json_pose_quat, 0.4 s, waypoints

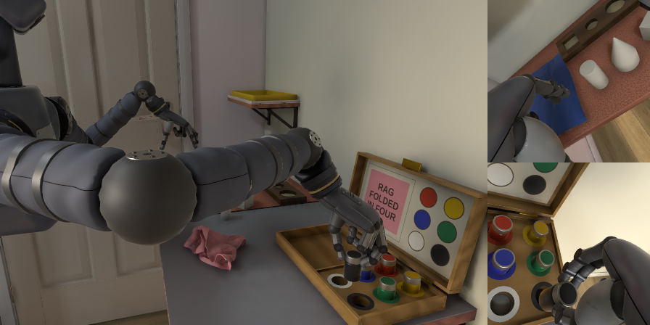R 657 -321 891, 0 0 -100, 82 -57 0, 22, tips 15 28 124, 24 65 125, 6 65 125, -10 42 57, -22 41 51. L 431 430 950, 0 0 -100, -100 0 0, 96, tips 15 12 123, 23 -106 124, 6 -106 125, -10 -40 67, -21 -39 60. Base. Camera 307 -790 1216, 28 92 -26, 96 -29 0
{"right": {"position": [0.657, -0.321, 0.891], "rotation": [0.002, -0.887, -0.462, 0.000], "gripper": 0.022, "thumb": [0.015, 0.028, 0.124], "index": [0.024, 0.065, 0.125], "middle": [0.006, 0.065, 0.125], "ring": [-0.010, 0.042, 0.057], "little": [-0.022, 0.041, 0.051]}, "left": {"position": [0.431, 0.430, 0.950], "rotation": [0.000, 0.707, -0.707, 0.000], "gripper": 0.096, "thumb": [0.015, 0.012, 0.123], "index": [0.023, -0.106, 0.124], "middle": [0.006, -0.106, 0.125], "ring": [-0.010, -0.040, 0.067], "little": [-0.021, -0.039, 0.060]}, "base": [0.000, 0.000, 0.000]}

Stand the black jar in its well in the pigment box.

{"right": {"position": [0.669, -0.337, 0.861], "rotation": [0.001, -0.907, -0.421, 0.002], "gripper": 0.008, "thumb": [0.016, 0.045, 0.119], "index": [0.022, 0.056, 0.122], "middle": [0.006, 0.056, 0.121], "ring": [-0.009, 0.041, 0.057], "little": [-0.021, 0.042, 0.051]}, "left": {"position": [0.431, 0.431, 0.950], "ring": [-0.010, -0.040, 0.066]}}
